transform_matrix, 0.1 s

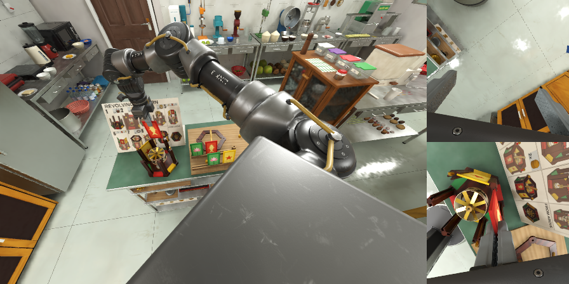R 665 -243 263, 0 0 -100, 67 -74 0, 3. L 483 409 498, 0 0 -100, 0 100 0, 110. Base. Head -49 51. Camera 100 -58 746, 41 -48 -78, -76 -65 0
right matrix: 0.744 0.668 0.001 0.665 0.668 -0.744 -0.001 -0.243 0.000 0.001 -1.000 0.263; gripper: 0.003
left matrix: -1.000 0.000 0.000 0.483 0.000 1.000 0.000 0.409 0.000 0.000 -1.000 0.498; gripper: 0.110
base: 0.000 0.000 0.000
head: -0.863 0.892

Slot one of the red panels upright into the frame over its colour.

right matrix: 0.743 0.670 0.001 0.665 0.670 -0.743 0.001 -0.243 0.002 0.000 -1.000 0.259; gripper: 0.000
